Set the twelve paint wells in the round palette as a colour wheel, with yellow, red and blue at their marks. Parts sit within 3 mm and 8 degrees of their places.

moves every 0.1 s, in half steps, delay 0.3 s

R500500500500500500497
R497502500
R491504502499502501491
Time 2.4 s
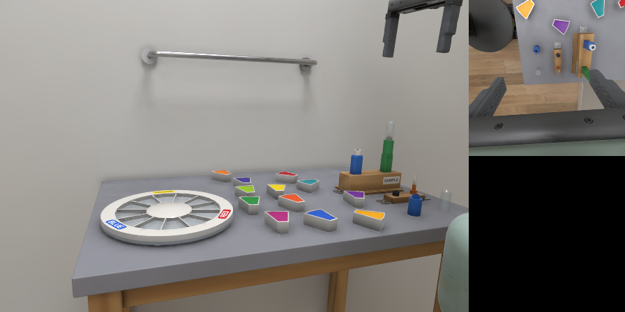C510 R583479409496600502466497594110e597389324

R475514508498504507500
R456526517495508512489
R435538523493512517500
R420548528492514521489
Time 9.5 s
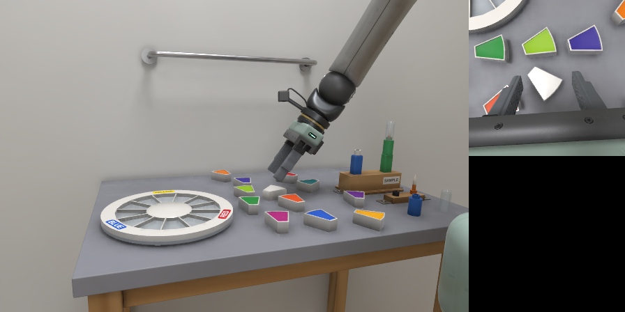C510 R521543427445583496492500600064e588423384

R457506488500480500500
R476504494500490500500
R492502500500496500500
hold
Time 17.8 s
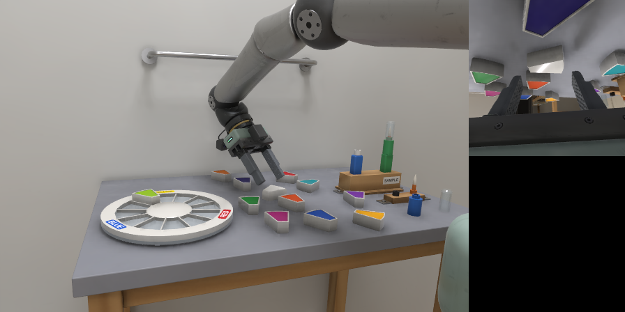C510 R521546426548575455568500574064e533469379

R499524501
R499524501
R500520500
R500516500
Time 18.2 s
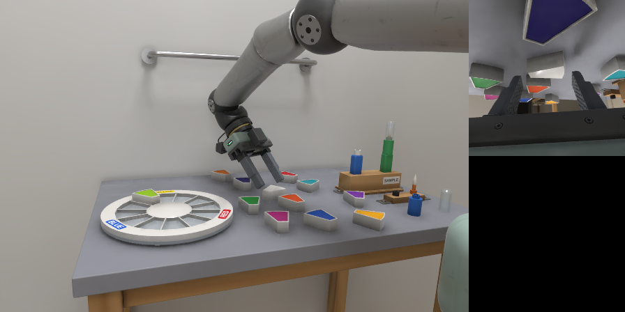C510 R521549426548575455568500574064e533471379

R500508500
R500504500501500499460
R499502499501500499460
R500502500500500500460
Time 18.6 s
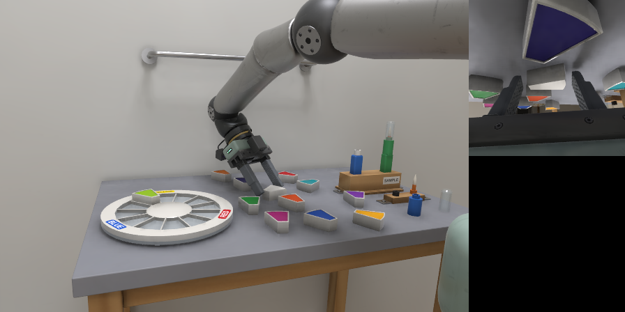C510 R521553427548575455568500574064e533474380

R500502500500500500490
R500500500500500500490
R500496500500500500490
R500488500
R500480500501498501500
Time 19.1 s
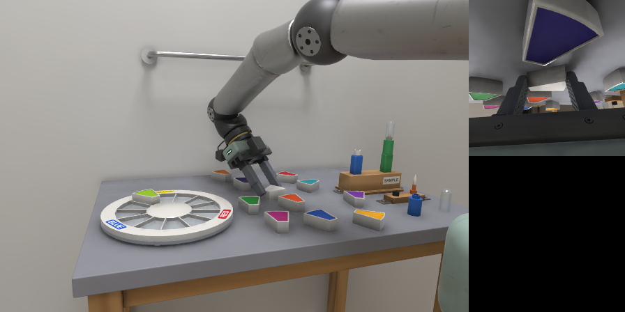C510 R521553426549575456568499574050e533474379

R500474500
R500474503504496507500
R501478504510492518500
R501484504518486529500
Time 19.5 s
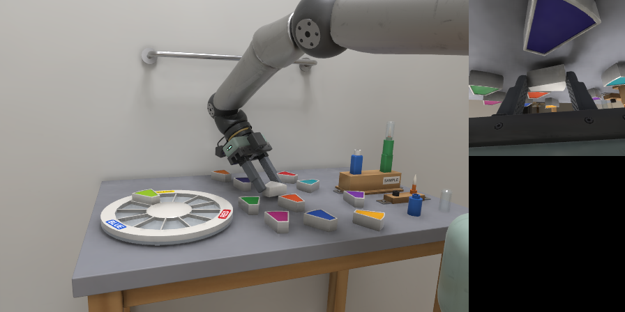C510 R521550426549576456567500574050e533472379

R500490508525480540500
R501494510530476546500
R501496510531476550500
R501496510531476550500
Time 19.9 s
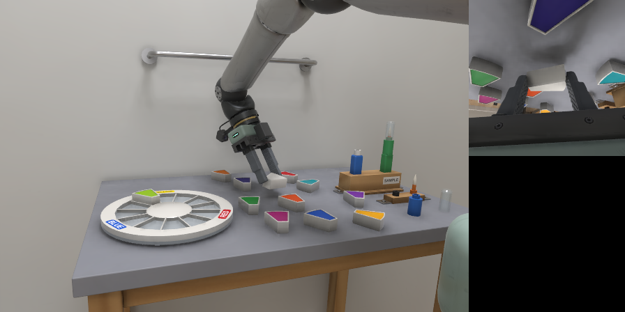C510 R521546427538587468561503580050e532457374

R501498513531476550500
R499498511532476551500
R501498510531476550500
R501496507526480541500
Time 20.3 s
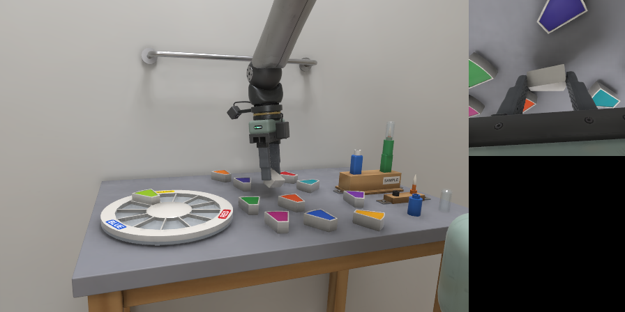C510 R521545430505600495543502590050e540432366

R501498507518484532500
R501500507517486528500
R501500507517486528500
R500502506515486526500
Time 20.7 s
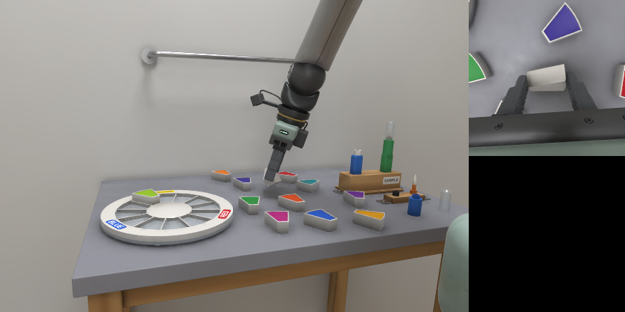C510 R521545431471595515528494596050e561419371

R500504506515488526500
R500502506514488528500
R500502506515486529500
R498506507518484532500
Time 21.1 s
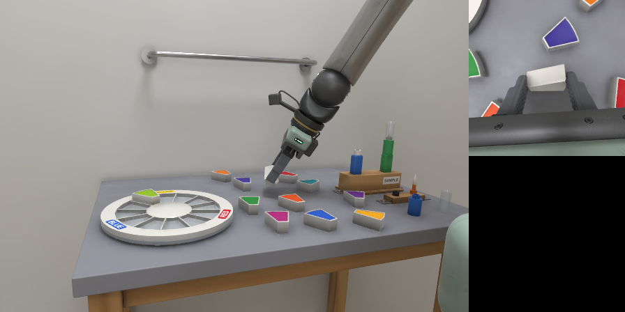C510 R521545432452585522520486597050e588422383

R500506508518486529500
R500506506512492519500
R499506501504496510500
hold
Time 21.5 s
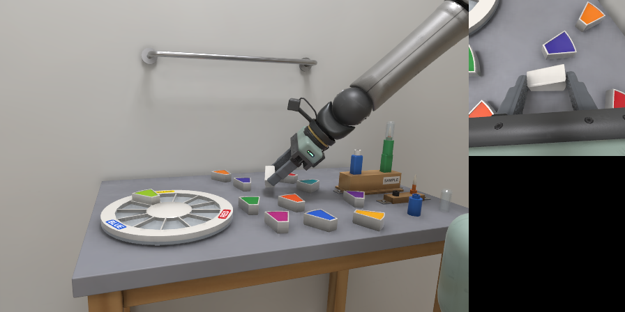C510 R521546434433569526514477596050e621443394

hold
hold
R501512501495502497500
R503520503492502497500
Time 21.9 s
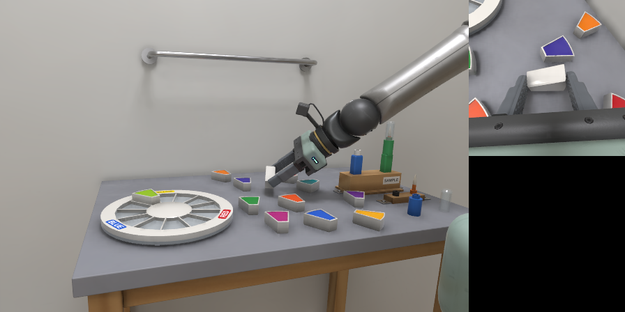C510 R521546434427563527513474596050e633455395

R500518500493500498500
R501514499
R500508500
R500506500500500500513
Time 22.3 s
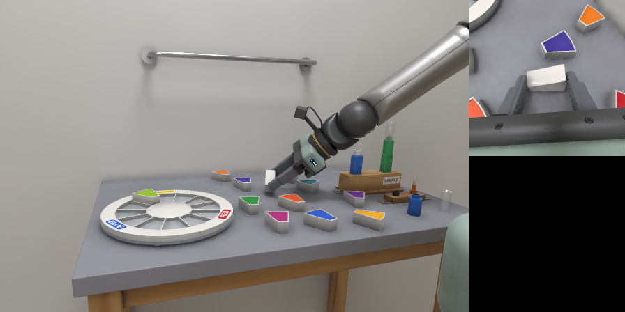C510 R522549435428565525513478597050e630454396

hold
hold
hold
hold
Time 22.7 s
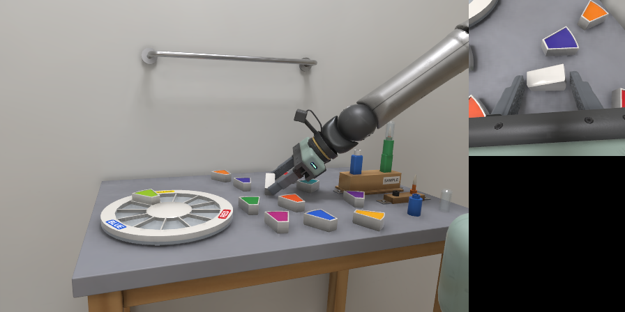C510 R522551434428566524513478597063e630456396

R500494500
R500488497
R500482494
R499478493500502497500
R498476494498502489500
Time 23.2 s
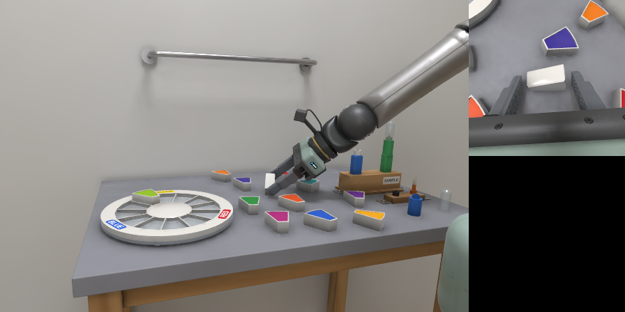C510 R522550434428566524513479597063e630455396

R496480493498504480500
R499490496497506473500
R500498497496508469500
R497498500496508469500
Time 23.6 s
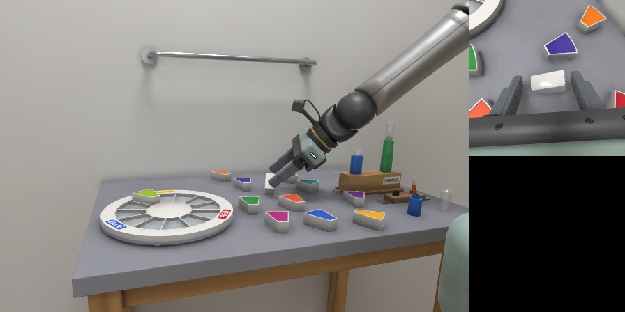C510 R521545433433570524513479597063e626447394

R500498500496508469500
R501498501498508470500
R499498501499506472500
R500500500499506472500e367482431
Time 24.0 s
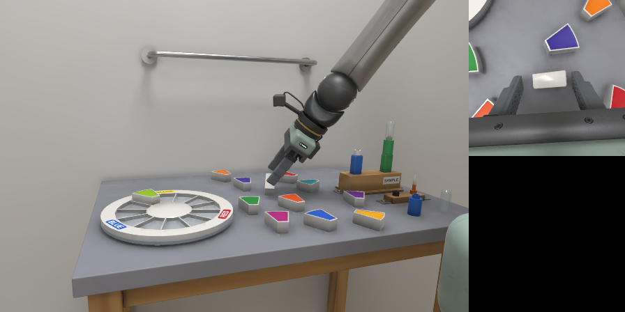C510 R521545432452584525513479597063e599426387

R500500500498508470500
R500502500496508466500e379514433
R499504499495508461500
R503504500497510457500e389542438
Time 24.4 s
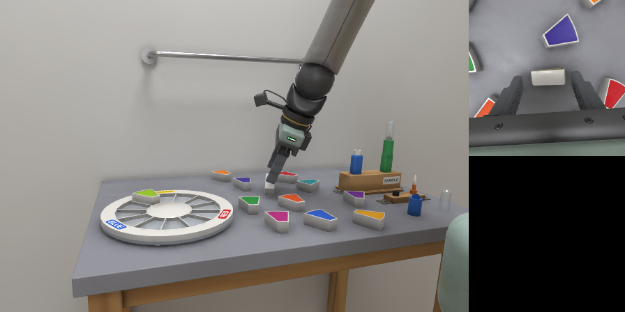C510 R521544433472592526514477596063e568417372

R501504499496512450500
R503504500495514440500
R500504500494516433500
R501504499494516433500
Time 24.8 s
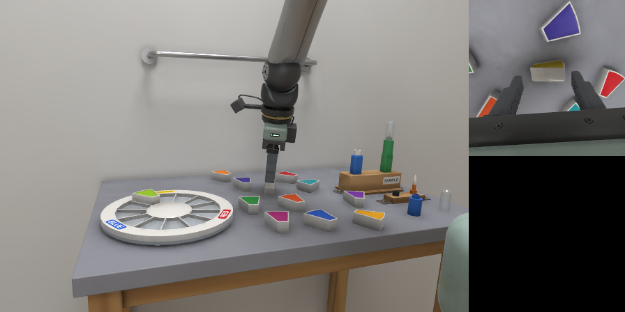C510 R521544433501597523514477596063e542422358

R503506500495514440500
R503508500495512449500
R503508500495508464500
R503508500498504480500
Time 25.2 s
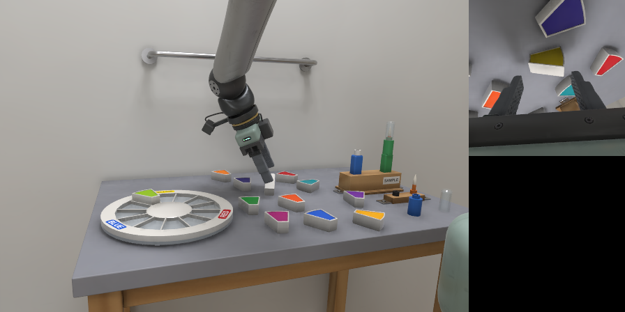C510 R521544433548586516514475596063e521444350

R503504500499502490500
hold
hold
hold
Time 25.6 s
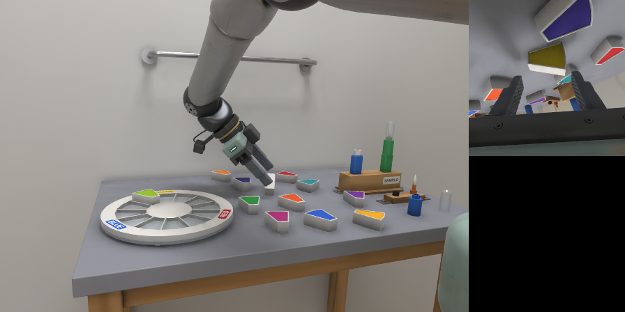C510 R521545432568573511513474596063e516461353

R500502500
R498508504
R498514507500500503500
R500518508
R500518506
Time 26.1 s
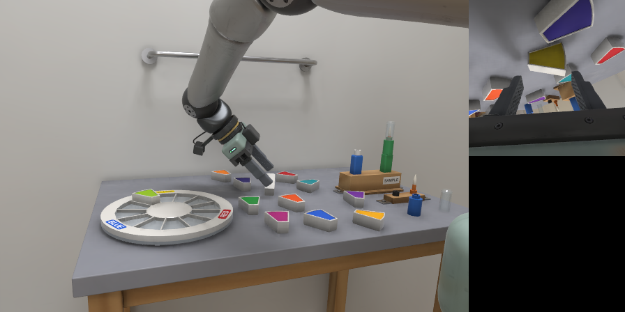C510 R521545433568572510513474596063e515462353

R498518504
R500514503
R500508503
R500504503500500500460
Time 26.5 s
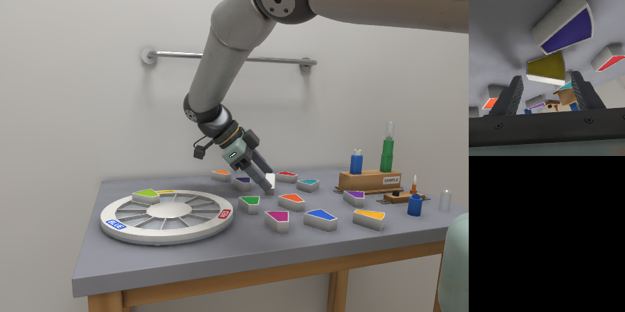C510 R521549434567573510513474596063e516465355

R500502500500500500460
R501502499500500500460
R500500500500500500490
R500498500500500500490
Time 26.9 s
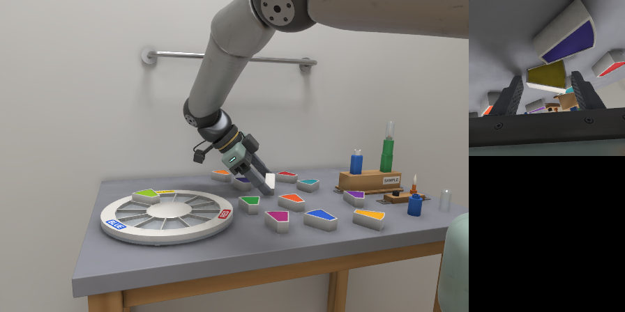C510 R521551435567573510513474596060e516467356

R500490500500500500490
R500478500
R500466500
R499456499
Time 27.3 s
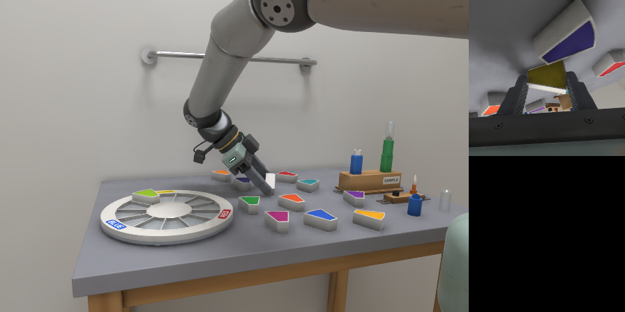C510 R521551435568573510513474596050e516467356

R494456500498496510500
R487462498496492520500
R479476495492488534500
R471492494489484545500
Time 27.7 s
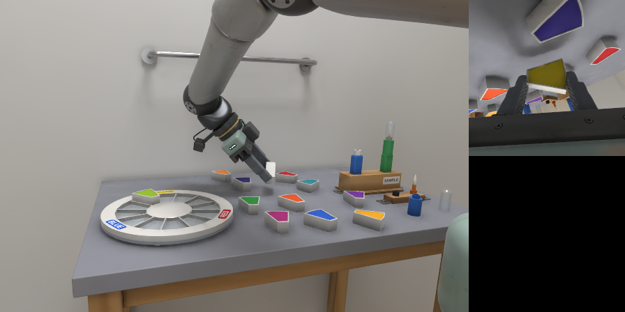C510 R520543435567574511513475596050e516462355

R468498494487482552500
R464502492487482557500
R462504491487482557500
R462502491487480557500
